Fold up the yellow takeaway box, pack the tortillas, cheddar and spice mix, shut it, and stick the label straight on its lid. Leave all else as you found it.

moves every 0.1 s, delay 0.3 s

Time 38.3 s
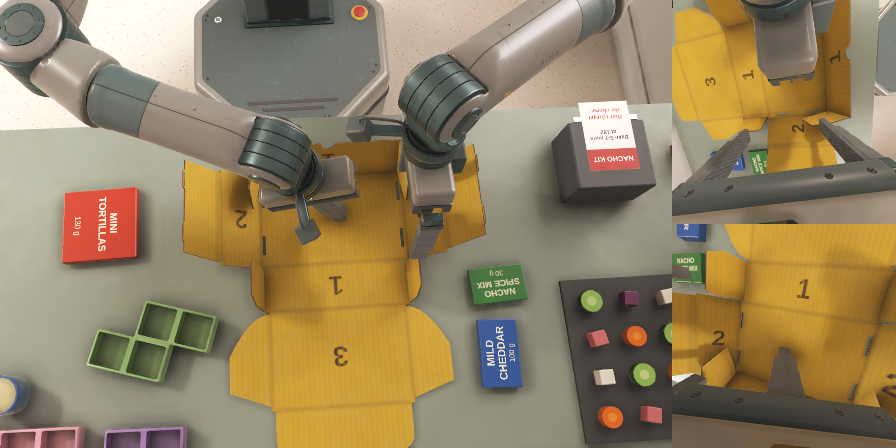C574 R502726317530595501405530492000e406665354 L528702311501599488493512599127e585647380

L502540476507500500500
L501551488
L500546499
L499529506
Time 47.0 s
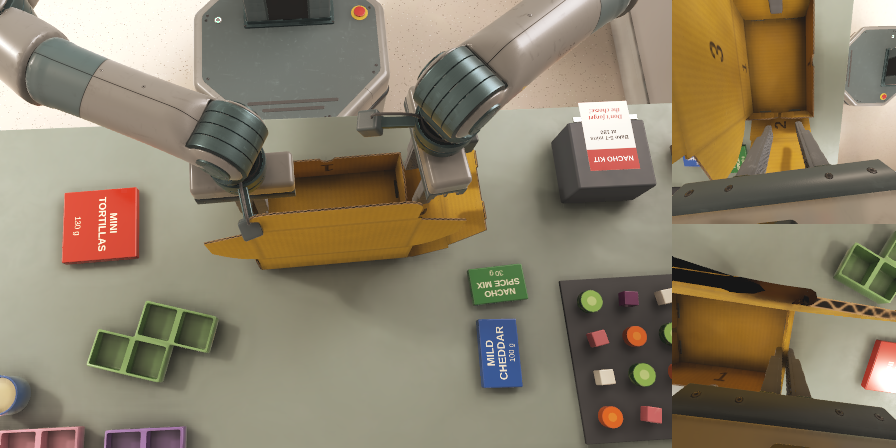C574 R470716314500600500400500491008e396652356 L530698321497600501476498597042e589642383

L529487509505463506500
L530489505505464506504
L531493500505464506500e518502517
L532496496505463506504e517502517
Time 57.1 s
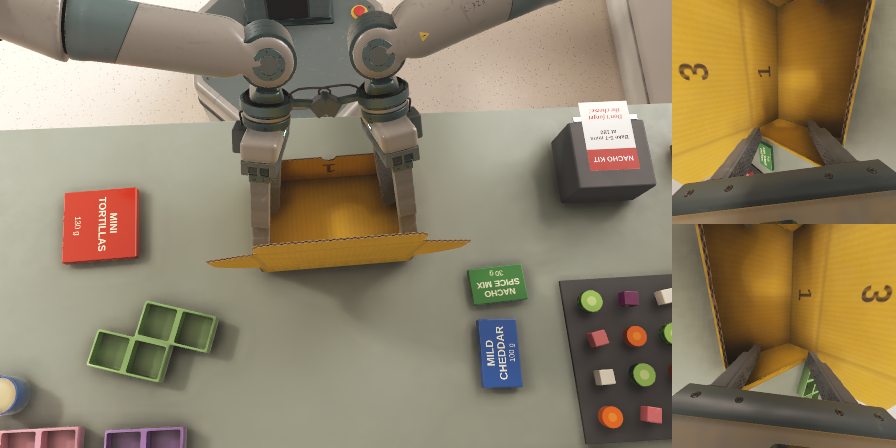C574 R474715308494577437493436423086e396643358 L524714312518576438479564574085e587638383

L504497495e497492501
L505500494
L505502496
hold
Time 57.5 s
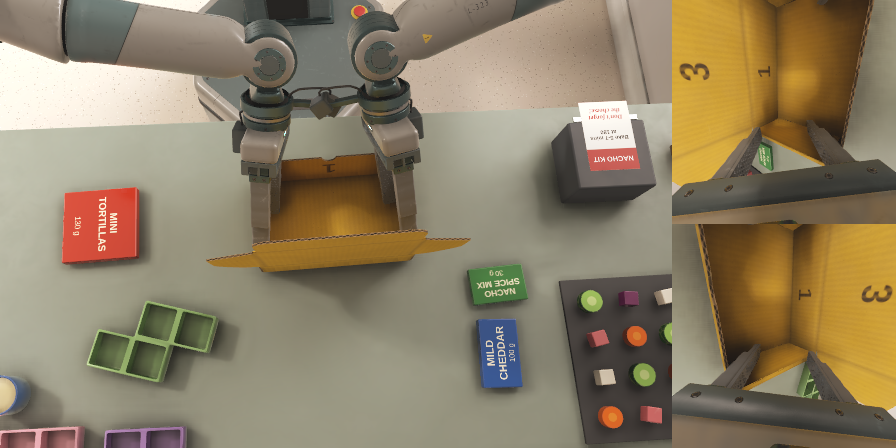C574 R474715308494577437493436423086e396643358 L525714312517580442479560577083e587636384

L504502498
R499501499500500500500 L499501499500500500500
hold
hold
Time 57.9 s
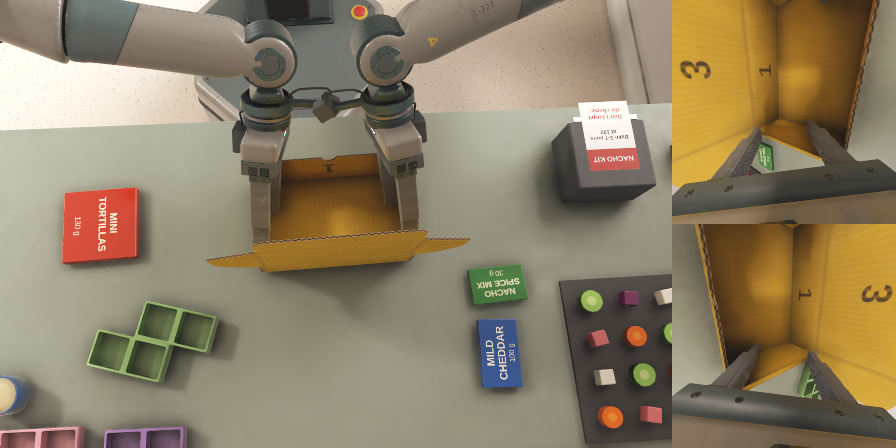C574 R474715308494577437493436423086e396643358 L525714311517581443479559578083e587636384

hold
hold
R495515502506500501500 L504502501502500499500
R492526503509500502500 L507505501502500498500
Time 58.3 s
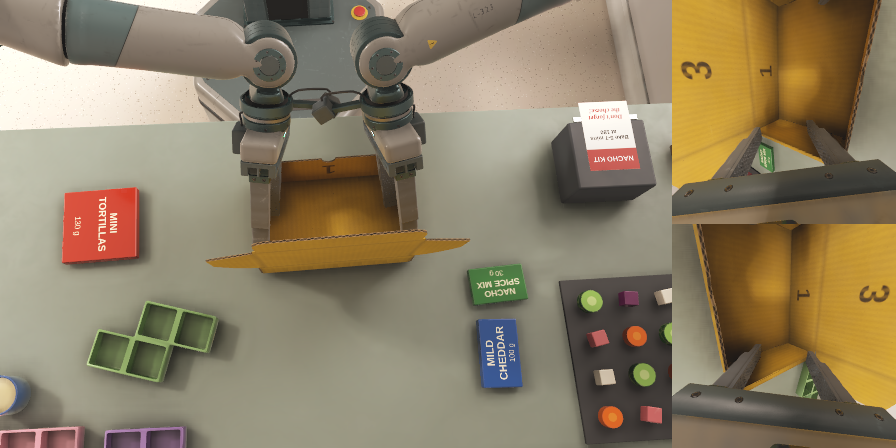C574 R474715307494576436493436424083e396642358 L525714310516580443479560578083e587636384

R491529503509500503500 L507513500502499498500
R492526502 L507522500
R493515502 L507530500
R495503501 L508535500
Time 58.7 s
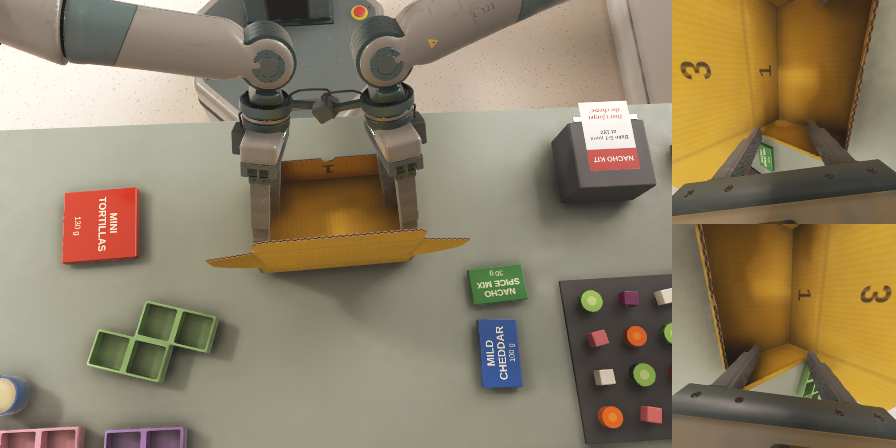C574 R474715307494578437493437423085e396642358 L525714311516581443479559578083e587636384

R495500498 L508534500
R495500495
R494502494
R492505495
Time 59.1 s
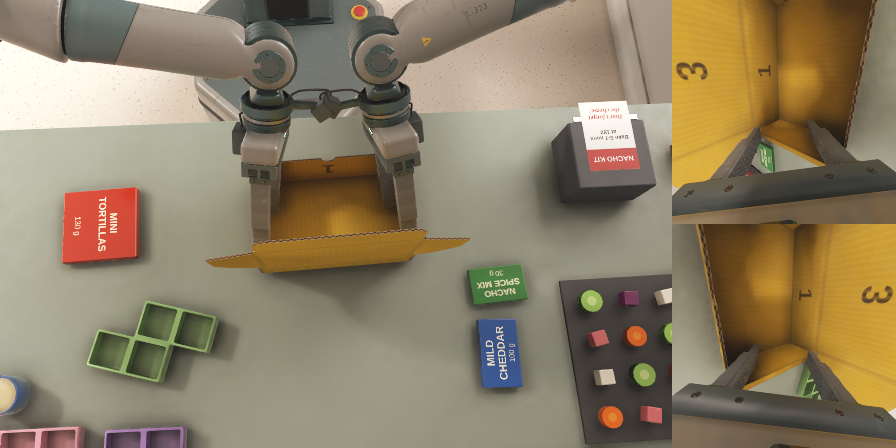C574 R474715307493579438494438422085e397642358 L525715311518577438480564574086e587638383

R492513496503501502500
R492522496
R492529496
R492534497
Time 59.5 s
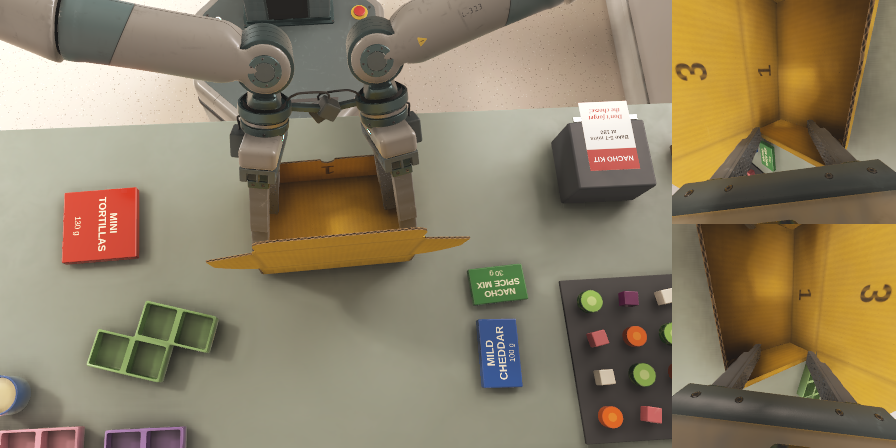C574 R474714307494580441494441420084e396642358 L525715310519576438480565573085e586639383

R492535497
hold
hold
hold
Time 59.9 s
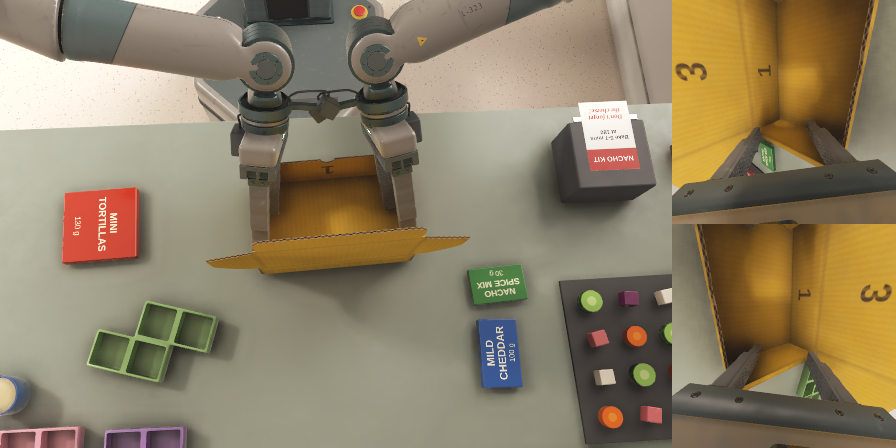C574 R474715307494578437493437423085e396643358 L525715310519576438480565573085e586639382

hold
hold
R495518496509500502507 L504516501510500501506
R499503496 L500501500510499501500e496489501
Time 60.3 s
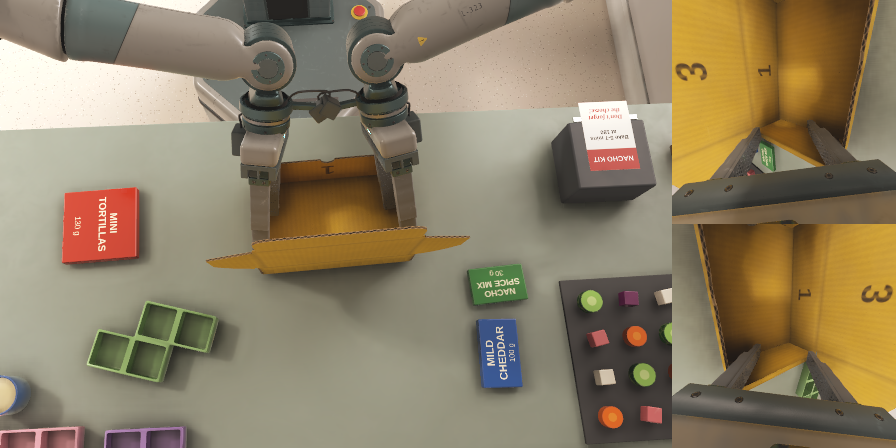C574 R474715307494577437494437423085e397643358 L525715310519576438480565573085e586639382

R503491497 L496489500
R506481498e510476505 L493479499
R507467501e513456511 L492466501
R504456505500501499500e513439518 L495457504501499501500
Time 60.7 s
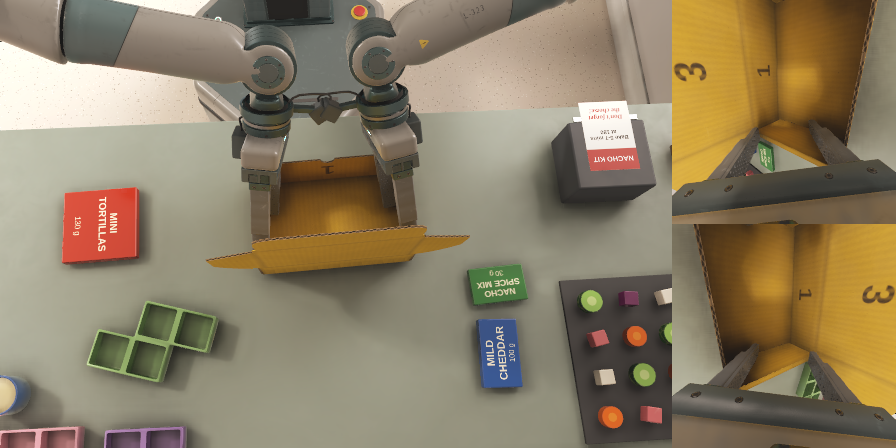C574 R474715306493580440495440420092e397642358 L524715310519579441480562576091e586638383

R496453504499506495500e503447519 L503453504499494505500
R487458503500513490506e489465515 L512457504498488510500
R469476508505521487500e475486509 L531474510498484513500
R453494517509528487506 L550491519499483513496
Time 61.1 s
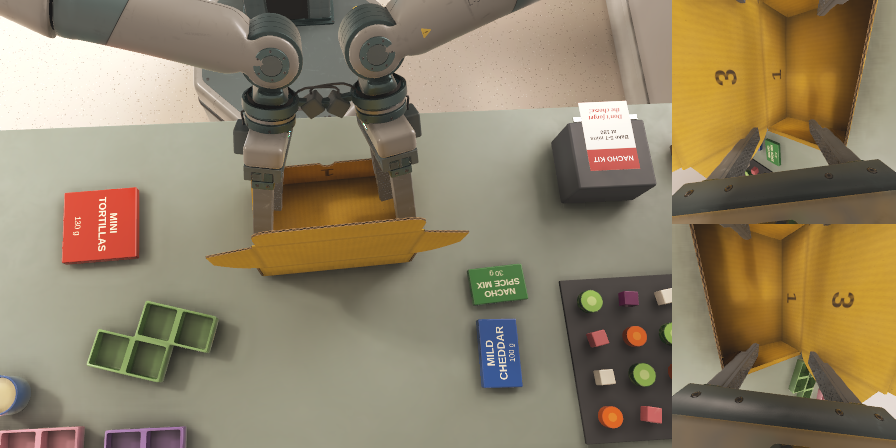C574 R476704305492581442494442419092e400629361 L523703310519581444478559578091e584631384

R442506523512532488500 L563503526499483513500
R440509523513533489506 L568506528500483513500e556520546
R439508519514533489500 L568507528500483513500e552521549
R438508514514533489506 L567507525500482513495e546522549
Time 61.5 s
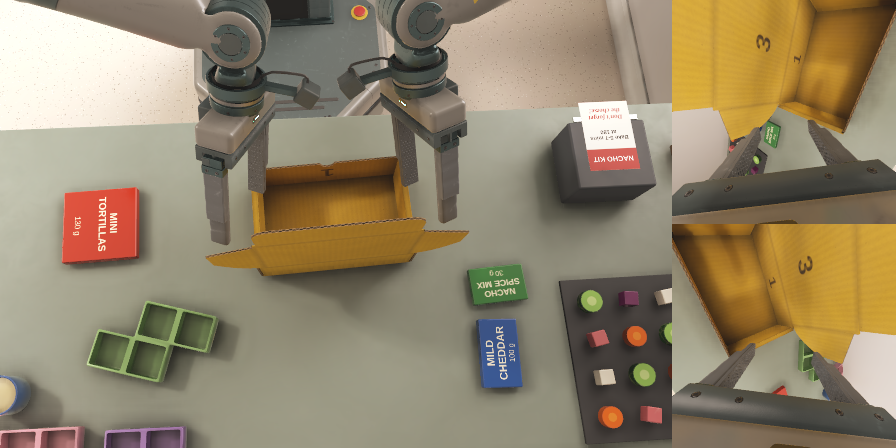C574 R464696309490586450464450421105e393619366 L535695314516583446455555570087e594628392

R436506507514533489500 L563508513500479515500e537523542
R436504502514533489506 L556507496500476518500e524520528
R437502496514533489500 L537505470500475519500
R439502493513533489505 L515503448500476518496
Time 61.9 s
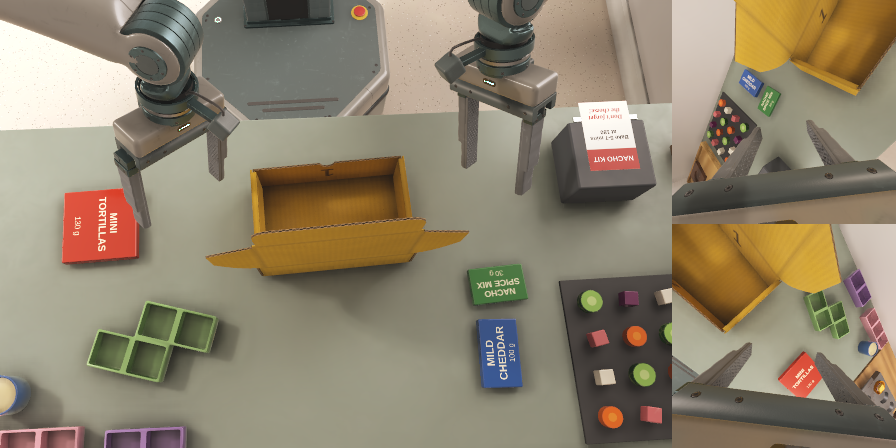C574 R442699315487594470428470437117e376622369 L560697323514585449432546558082e613635410

R444507492513532489500 L496501434500478515500
R452516492512530490500e478520505 L485500429499481513500e460500447
R465535495508520493500e484524500 L480499429499482512500e455500447
R477549497e489527497 L480500430498483513495e451504445
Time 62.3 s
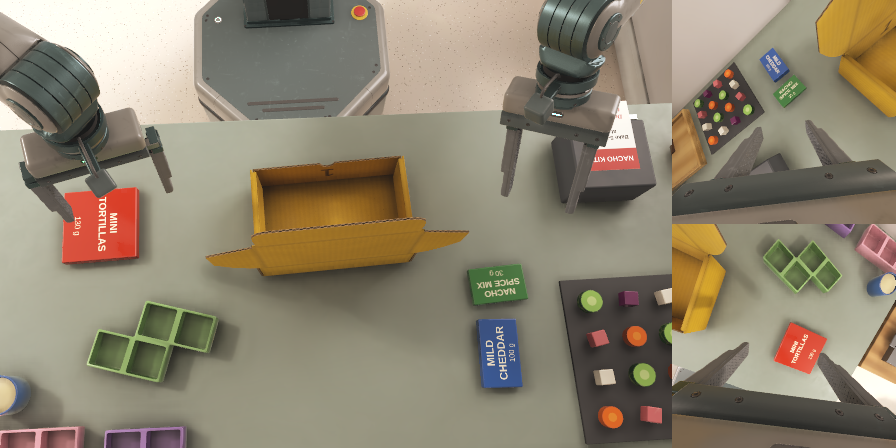C574 R420699313493599491405490469128e361627374 L572699312508588453410527534078e618641414

R488542500 L480504431498482513500e448510447
L481513434498482513500e446517449
L484532450499487509500e456526460
L489547468e471531474
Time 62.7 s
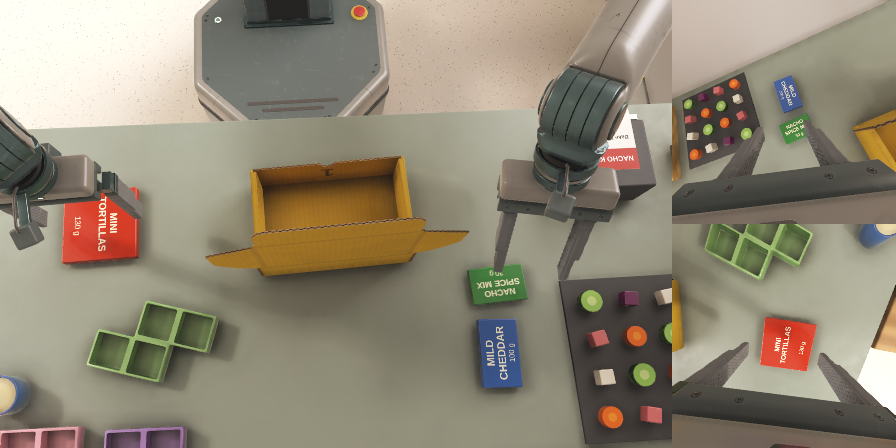C574 R408714311500600502400500491128e353637375 L565700283504589454401509509073e599641392

L494540485
L497521495498500500500
L499505500
hold
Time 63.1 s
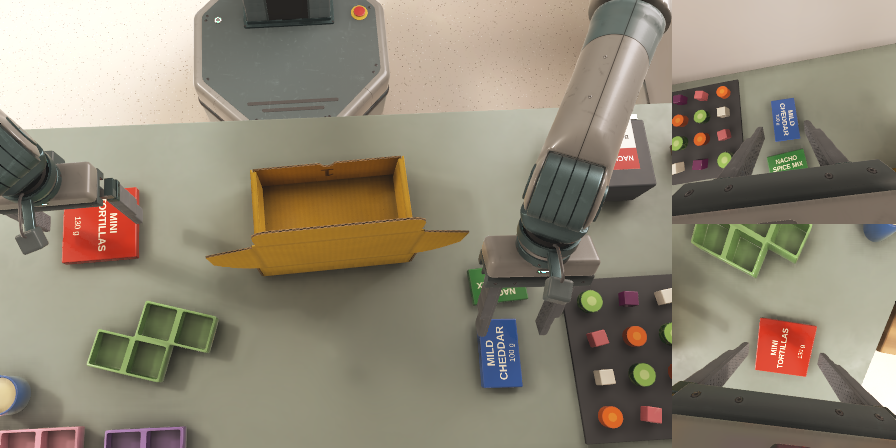C574 R408715311500600501400500491128e352638375 L561711269502589455400501498073e588648382

hold
hold
R500500501
hold
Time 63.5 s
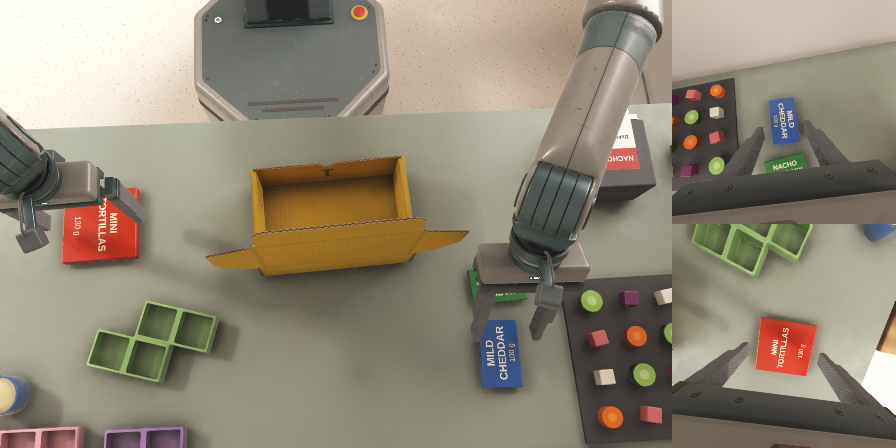C574 R408715311500600501400500490128e352638375 L561714268501589454400500498073e588651381

R500499502
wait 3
R499513503 L500513493
R497526505 L501526486
R497531505 L501531484
R498524502500500500497 L500524487500500500497
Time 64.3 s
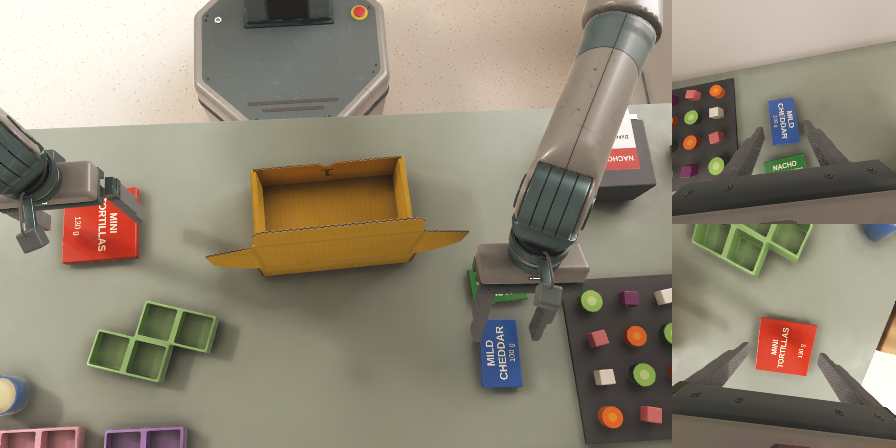C574 R408715311500600501400500490128e352638375 L561715268501589453400500498073e587652380

R500512502 L500512494
R500504502500500500497 L500504499499500500497
hold
R500499501500500500497 L501499501500500500497
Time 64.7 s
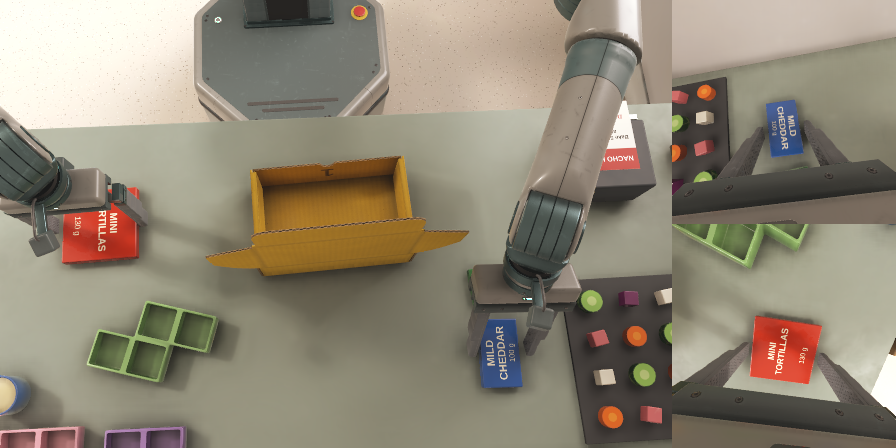C574 R407725312500600502400500490125e351643375 L561724263501589454400500498070e583657377

hold
R501499500500500500497 L500499501500500500497
hold
R500499501500500500497 L500499502500500500497
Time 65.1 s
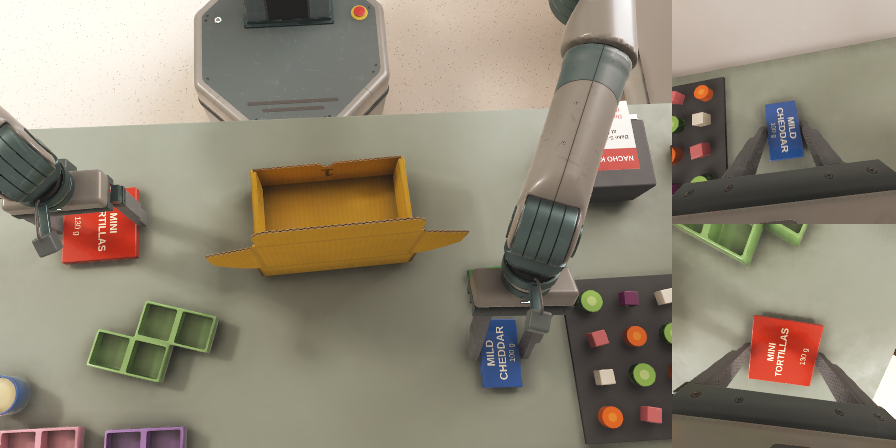C574 R407726313500600502400500490119e351643375 L561725263501589454400500498064e582658377

hold
L500499501500500500497
R500499501500500500497
R500495501 L500495501
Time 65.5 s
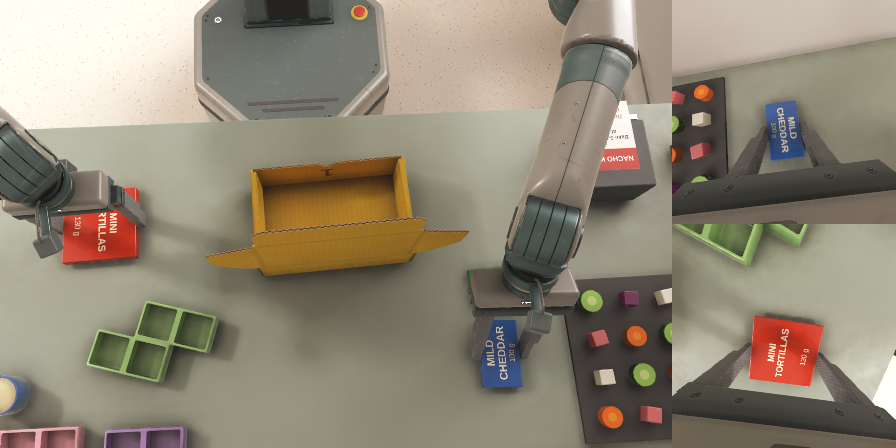C574 R407726313500600502400500490114e351643375 L561725263501589454400500498058e582658377

R500475500 L500473501e494487497
R502451500 L499447503e495474500
R508435502 L498431514e505464509
R516434504 L498433529500499500500
R532451506e525474494 L498454546500498500500
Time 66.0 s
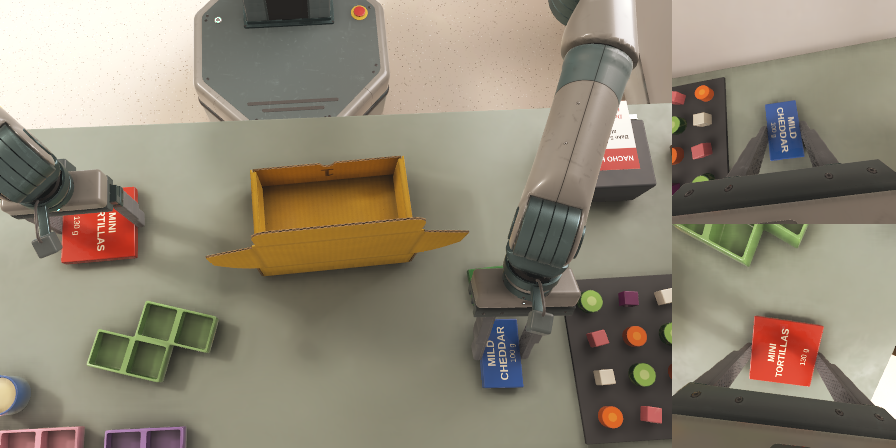C574 R407724312500600502400500490113e351642375 L561723262501589454400500498057e582657377

R547470507 L498476558500497500500
R559487509 L497492568e544487538
R565495509 L497497574501497500500e543490541
R568499509500499500500 L495498578e540493541
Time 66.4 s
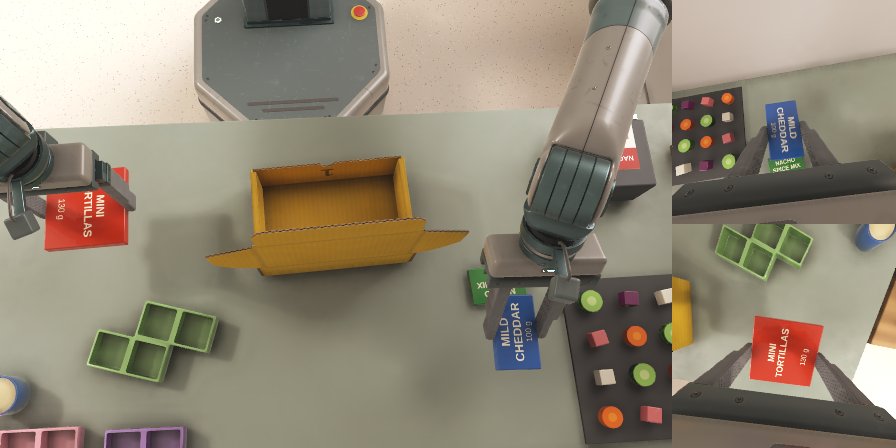C574 R412702313500600502400500490113e355632376 L560701271502589453400500497057e588644383

R570500507 L495499580501497500500e537497541
R570501504 L495500580501497500500e533498540
R570501501 L495500578e529499539
R569502499 L495499560501498501500
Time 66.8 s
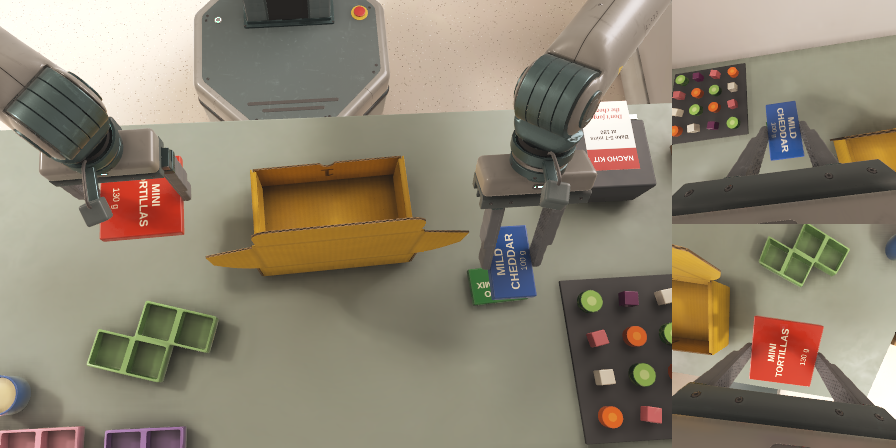C574 R434699316499600502400499490113e369628370 L559698295504588453400501493057e605639398

R569501497 L497499534
R569501495 L498500512
R569501494e571509493
R569502494e572510498
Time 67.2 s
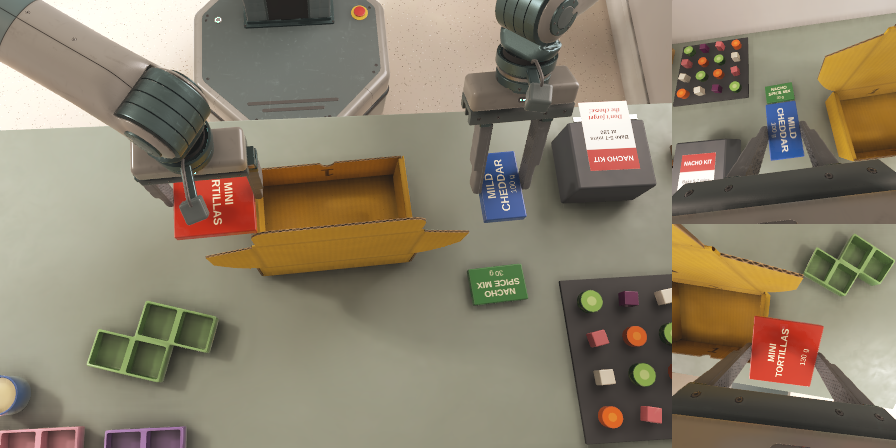C574 R460700316499600502401499490113e390627363 L558698322505588453400501490057e616639412

R569500495e575512502
R552500497
R528499499
hold
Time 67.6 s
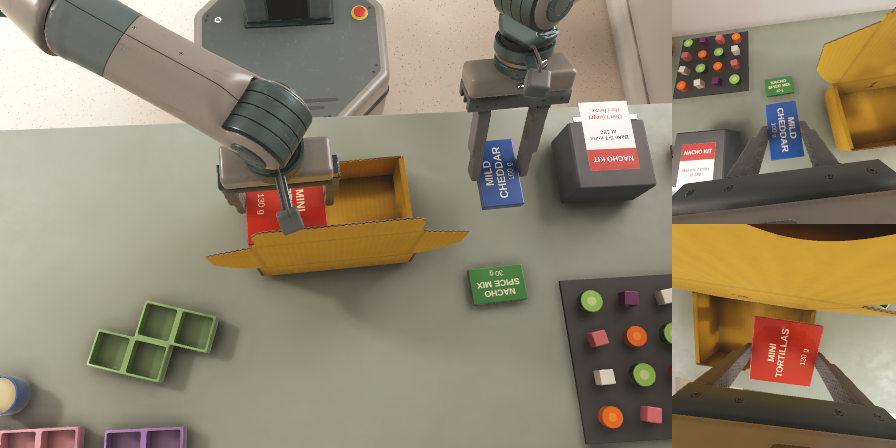C574 R485701314499600503401499490113e415630361 L558698324505589454401500489057e617639414

R498498500
R498498501499500499500
hold
hold
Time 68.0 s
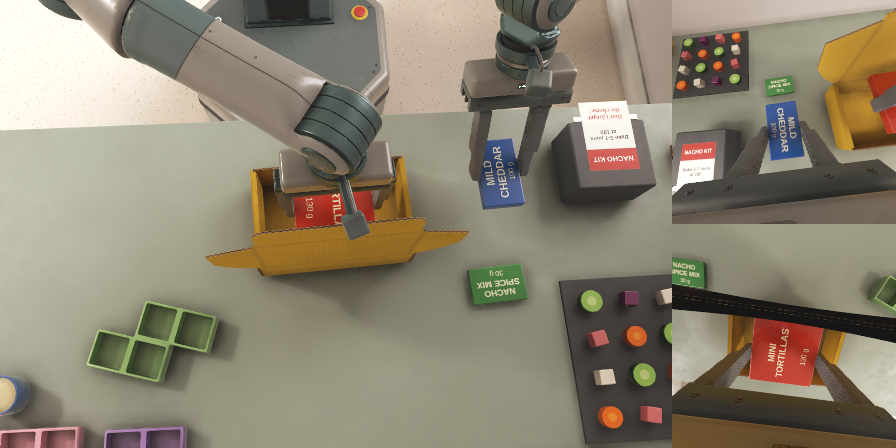C574 R499701313499600502401499490113e430633361 L558699324505589454401500490057e617638413

R498499501
hold
L498498501
hold
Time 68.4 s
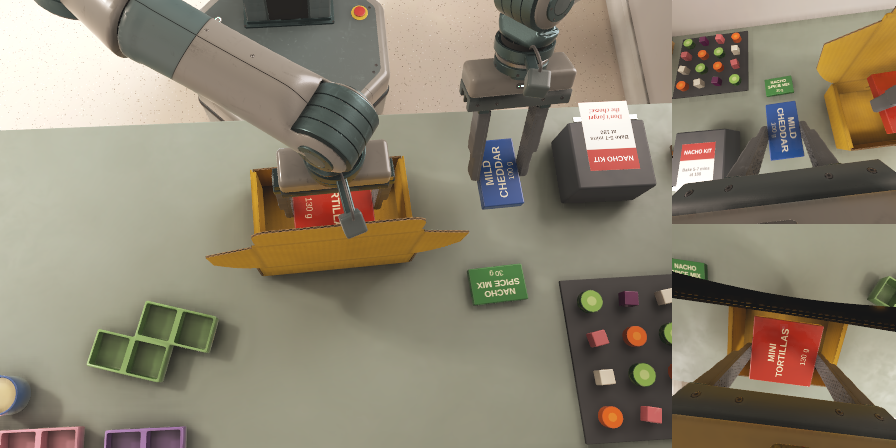C574 R499701313500600502401500490113e429632361 L558698324505589454401500490057e617639414

L498498502
hold
hold
hold
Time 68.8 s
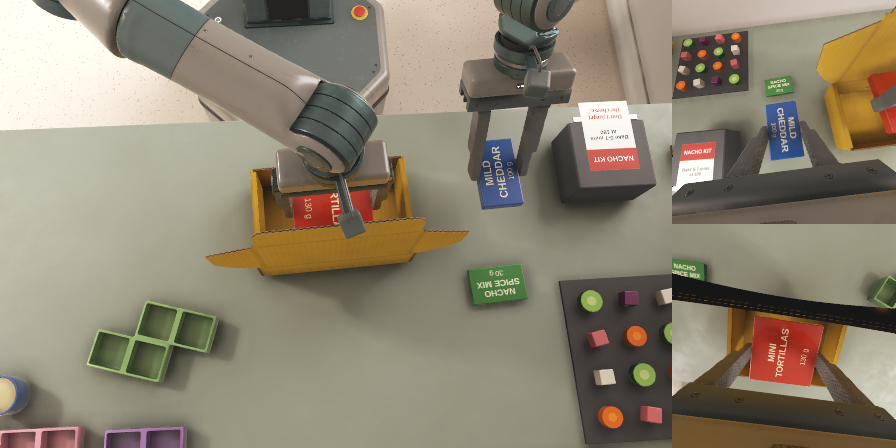C574 R499701313500600502401500490113e429632361 L558698324505589454401500490057e617638413

R499519501
R499539501
R498553502
R498551502
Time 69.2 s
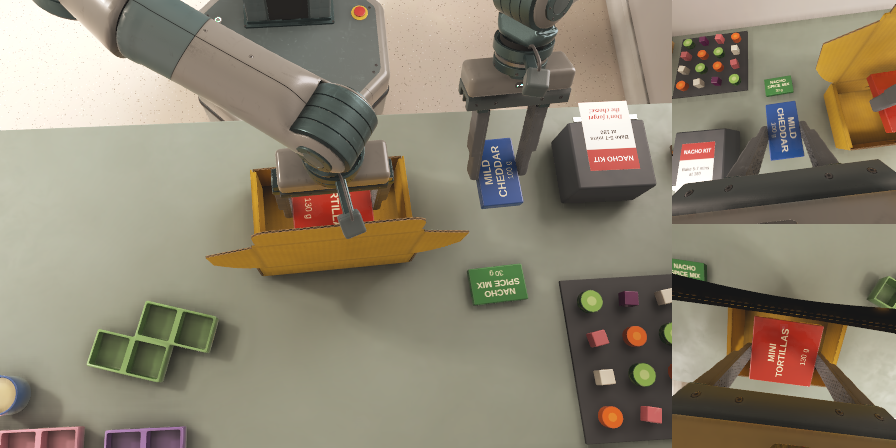C574 R499702313500600502401500490113e429632361 L558698325505589454401500490057e617638413

R498541502
R499529502500500500515
R499516501
L499498501
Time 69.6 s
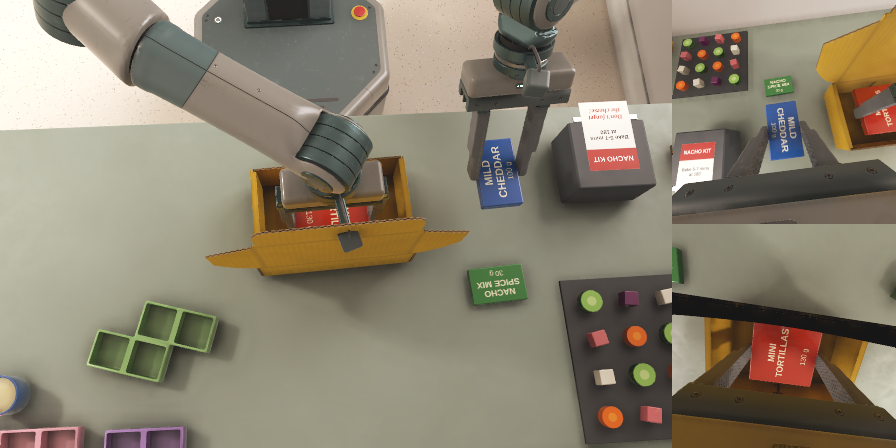C574 R498719313500600502401500490113e428641359 L558698324505589454401500490057e617638413

R499501501
R499494501
R499471501e504483505
R498446500e504471508
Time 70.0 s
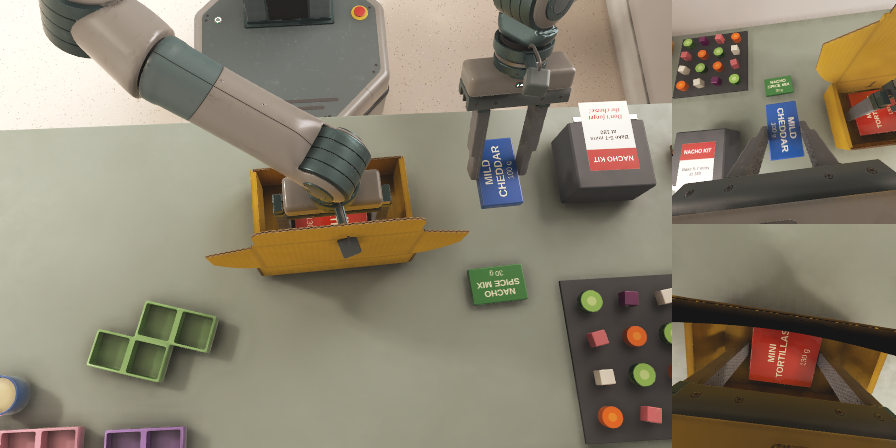C574 R498726313499600502401500490128e428645358 L558698325505589454401500490057e617638413

R492430500
R481433501 L495498502
R459454501 L475501503
R438477500500500500500 L453503504
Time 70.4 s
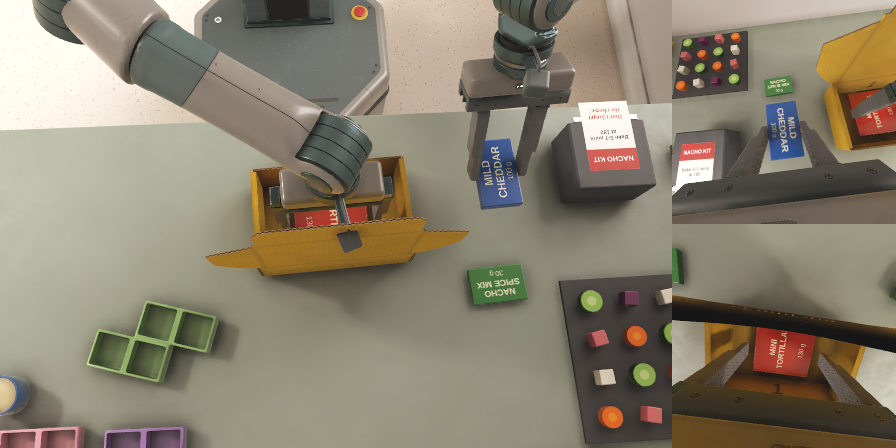C574 R498711313500600502401500490128e427636360 L558698325505589454401500490057e617638413

R424493500 L436503499e466489460
R420498500 L432502494e458487456
R421498501 L433502488e452488454
R422498501 L435502485e449492455
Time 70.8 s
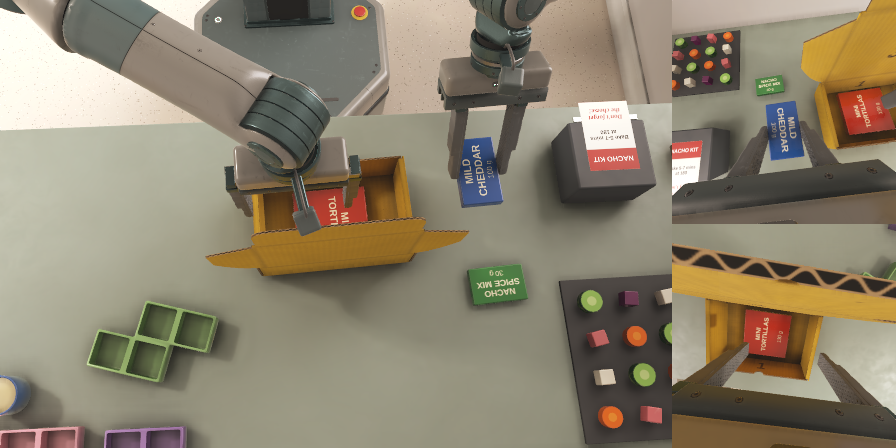C574 R483699313499600501401500490128e416630361 L548699325505589454401500490057e613637409

R422498501 L435501482e446494457
R425498501e444501515 L434501481500501500500e444496459
R448498501 L433500481e442497463
R475498502 L437500482e445499468
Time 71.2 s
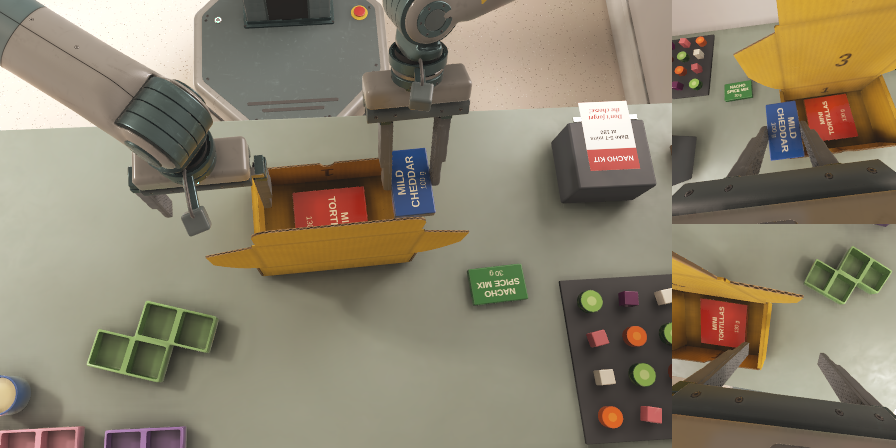C574 R455699312500600501401500490128e390628363 L524700320505589454401501489057e597633393

L458500488
R501499501 L481499494
hold
hold
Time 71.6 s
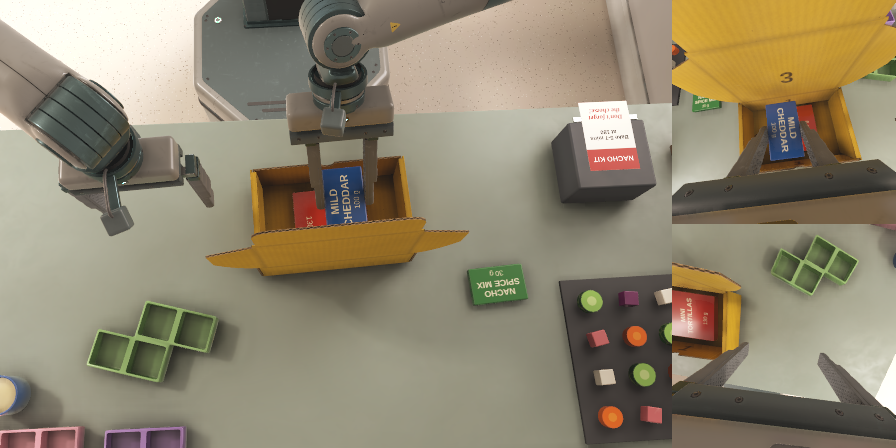C574 R438699312500600501401500490128e374628368 L501701314506589455401501490057e577631380

hold
hold
L500499501
L501499501
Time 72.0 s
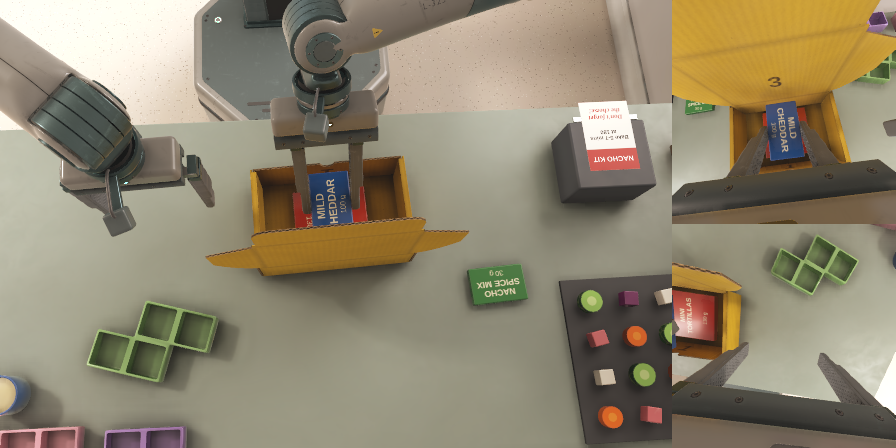C574 R438698312500600502401500490128e374628368 L498701313505589454400501490057e572631377

L502499501
hold
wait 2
L501516502
L501533502
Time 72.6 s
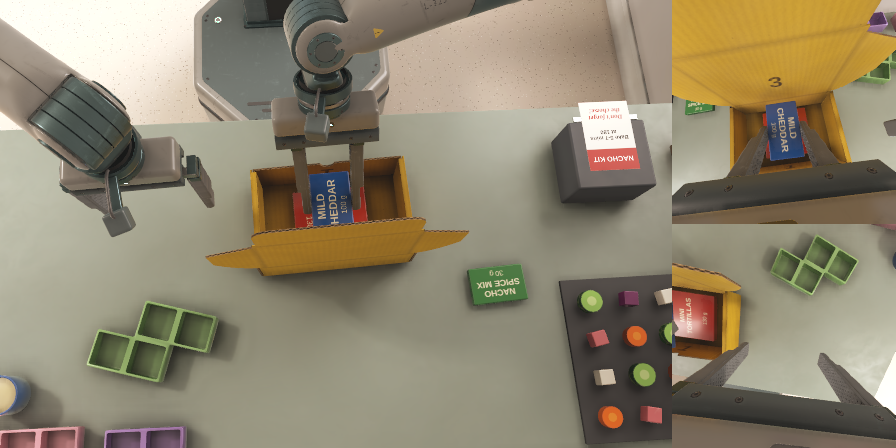C574 R438699312500600502401500490128e374628368 L498701312505589454400501490057e572631378

L501545502
L501542501e499525492
L500532502e498517494
L500520502499500500514
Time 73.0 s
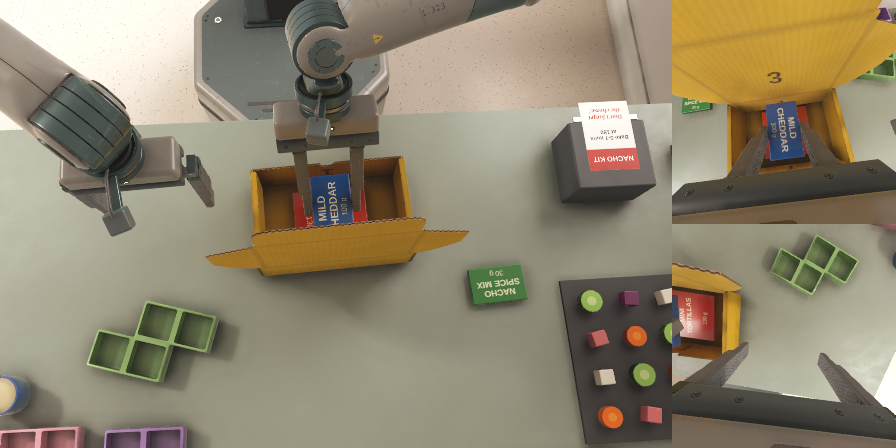C574 R438699312500600502401500490128e374628368 L499708313505589454400501490057e573637376

L500509502
hold
L500501501
L500495501
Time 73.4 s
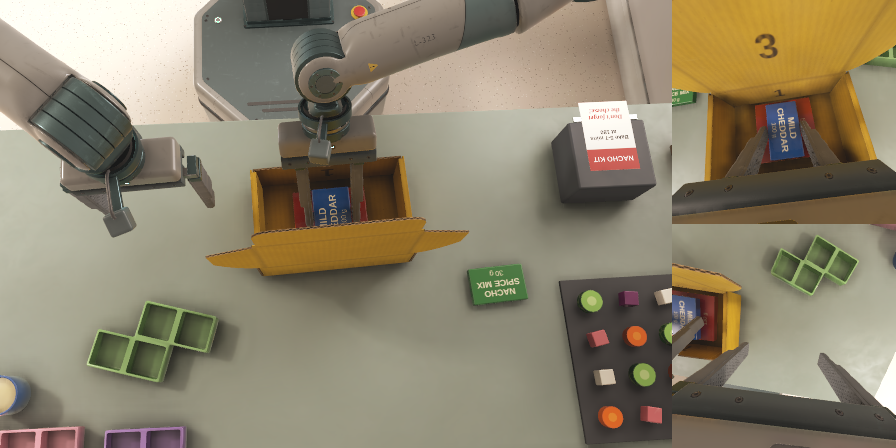C574 R438699312500600502401500490128e374628368 L499719313505589454400501490072e573641375

L500473500
L503448500501500500503
L517441502503499500500e512471515
L534450503505499501503e525477521
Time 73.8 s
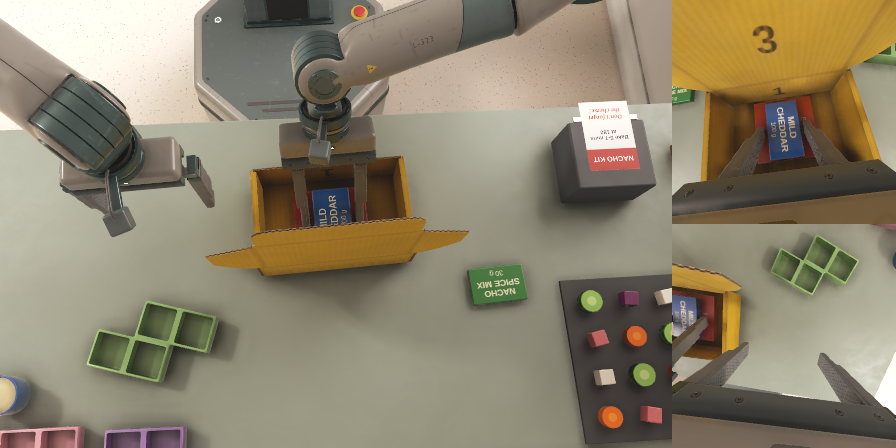C574 R438699312500600502401500490128e374628368 L499719313505588454400501490071e573640375

L554471504507499501500e538491525
L568487504509500501504e546503527
L575497505510500501500e546510527
L577500506511500501504e543512527
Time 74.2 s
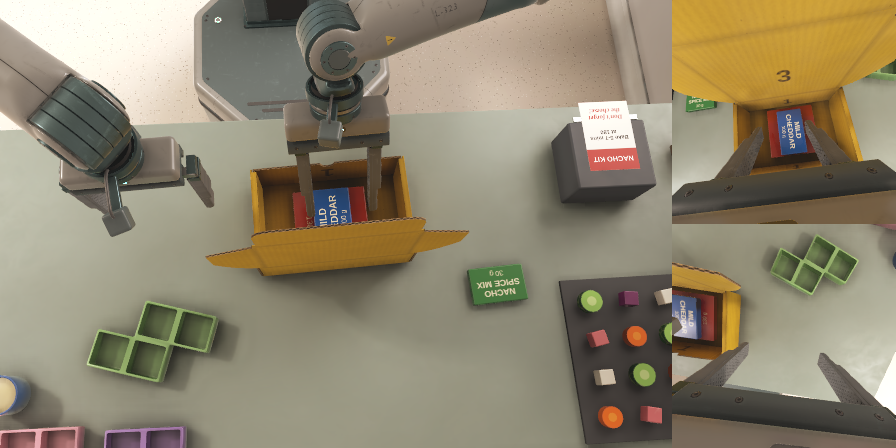C574 R438699312500600502401500490128e374628368 L504703313505590456401501489077e577632379

L577500506511499501500e537511526
L576500505511499501505e532511524
L575500501511499501500e524510519
L572500495512499501506
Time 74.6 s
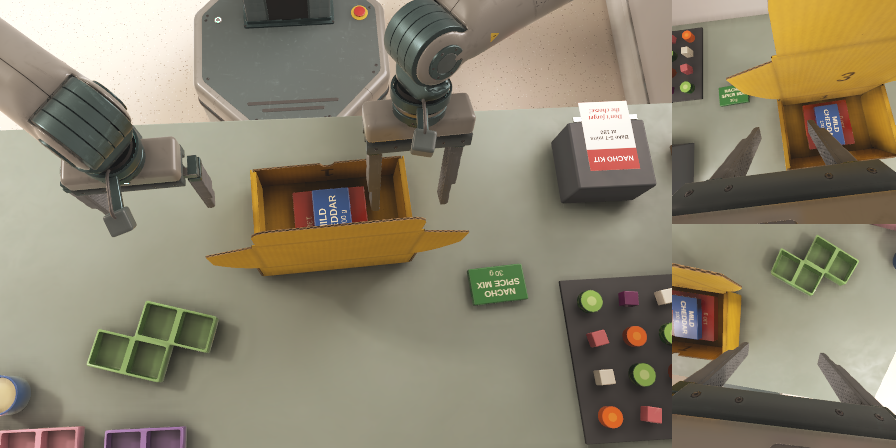C574 R438699312500600502401500490128e374628368 L529699314504594467401500490085e593634390

L556499481512499501500
L538498468512500500500
L519499460510500500504
L503503460508500499500
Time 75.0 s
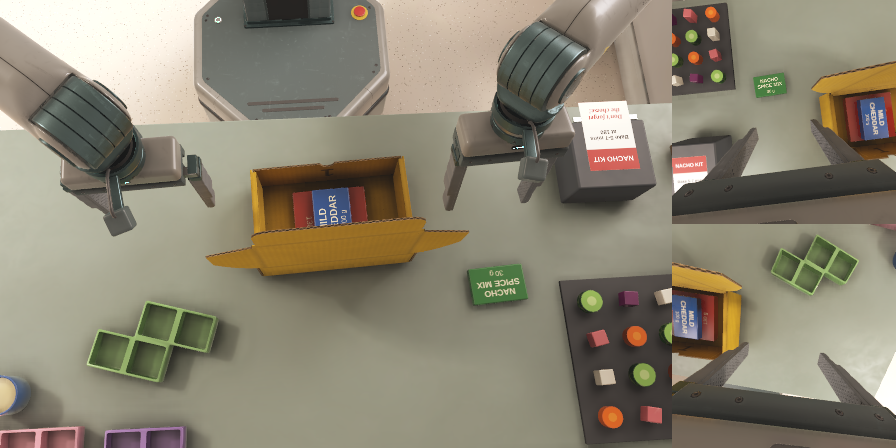C574 R438698312499600502401500490128e374628368 L557700314502598481401500489097e604637398

L493505462507499499500
L488508464506499499500
L488524470504500499500
L490545477e462528475
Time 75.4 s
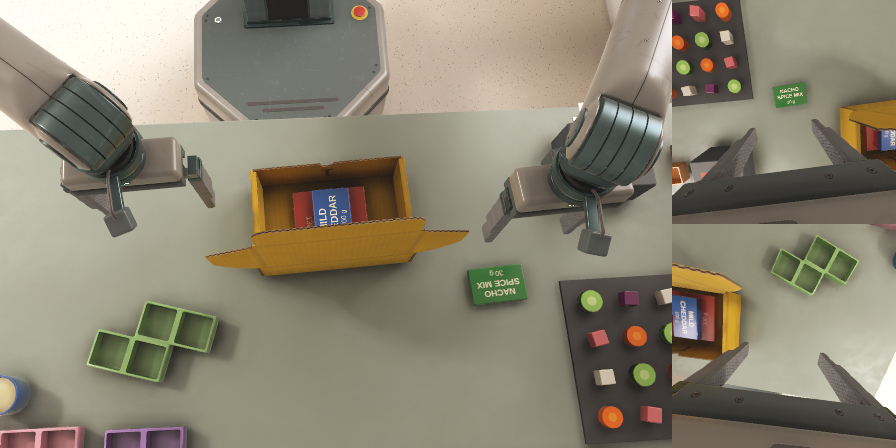C574 R438699312499600502401500490128e374628368 L567701300500600496401499489100e588641383

L494546487500500499500
L497528494
hold
hold
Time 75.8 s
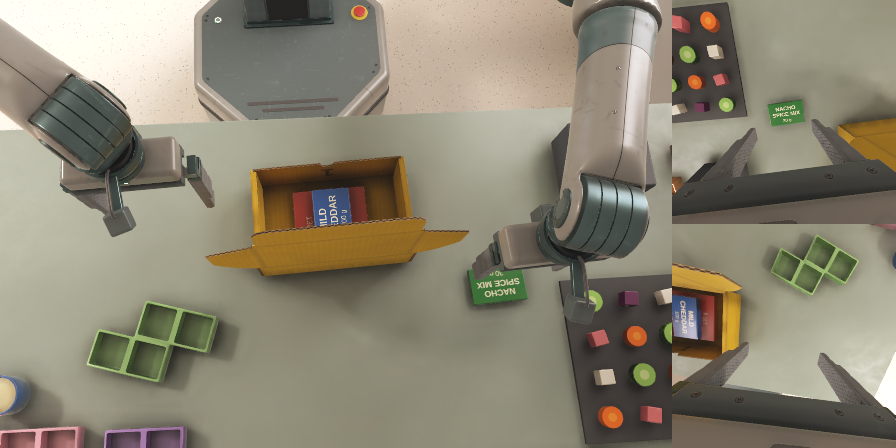C574 R438699312499600502401500490128e374628368 L564708290500600502401500488100e575646374

hold
hold
hold
hold
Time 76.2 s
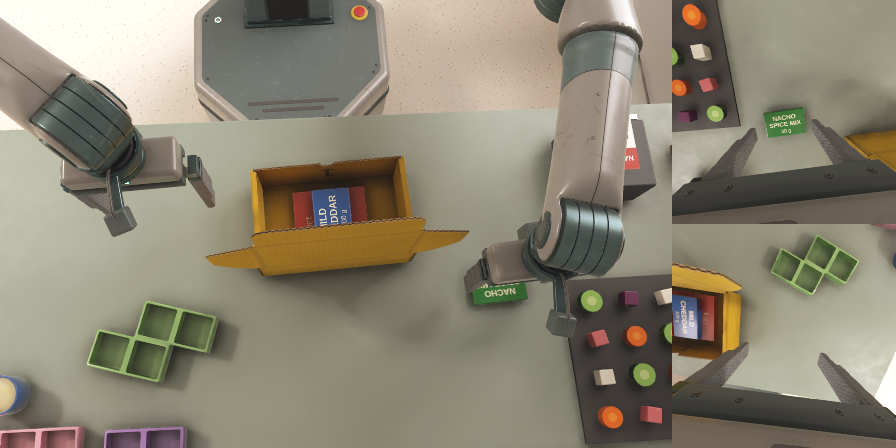C574 R438698312499600502401500490128e374628368 L563716289500600501401501488100e573650373

hold
L499498502
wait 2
L499513503
L499526503
L499530503
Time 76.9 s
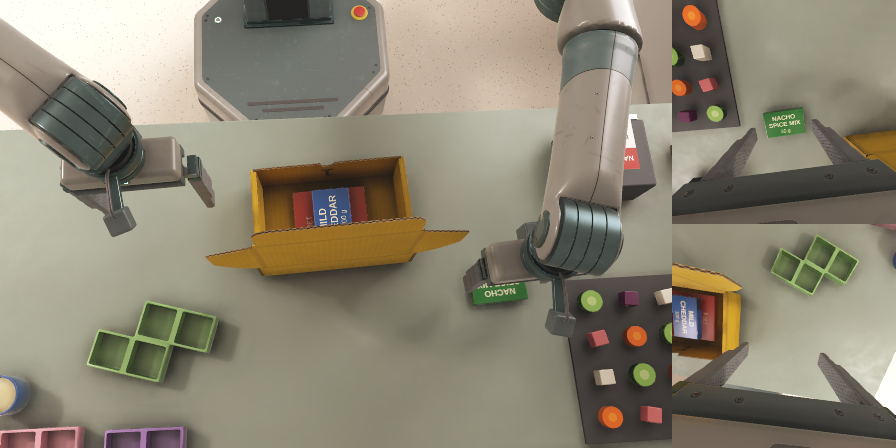C574 R438699312499600502401500490128e374628368 L563716289501600501401501488100e573649373

L499524502500500500497
L499512502
L499505502499500500497
hold
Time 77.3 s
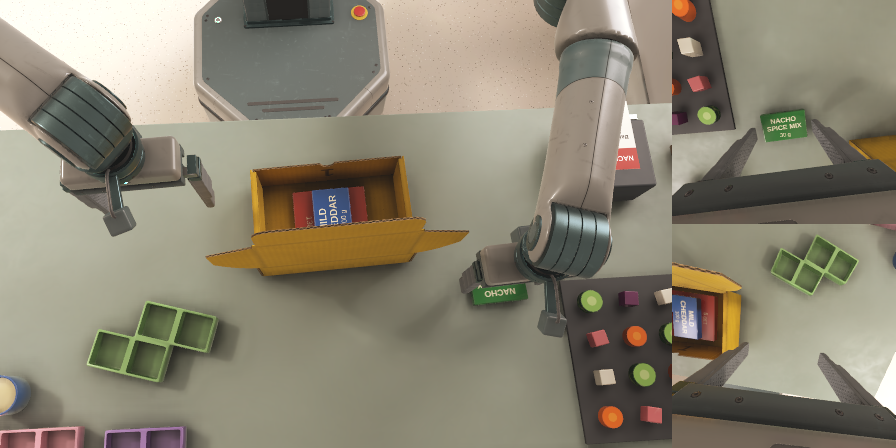C574 R438699312499600502401500490128e374628368 L563723289500600501401501488100e575653373

L500499502500500500497
hold
L500499501500500500497
hold
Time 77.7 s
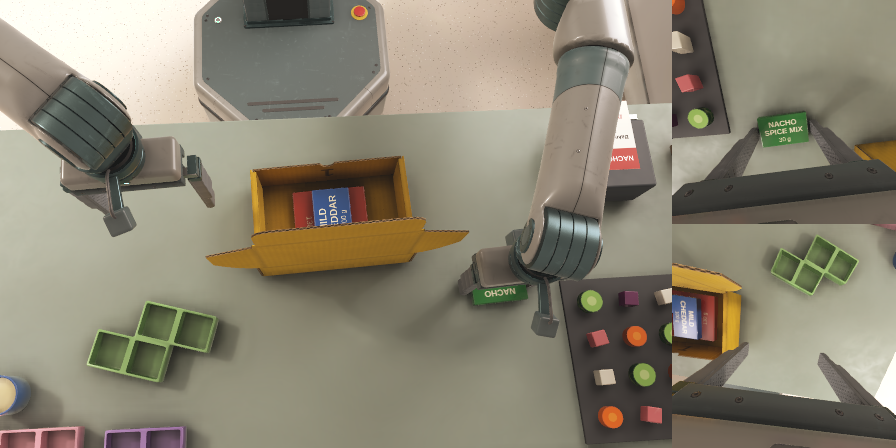C574 R438699312499600502401500490128e374628368 L562726289501600501401501488095e576655373

L500498502500500500497
L499498502
L499498502500500500497
hold
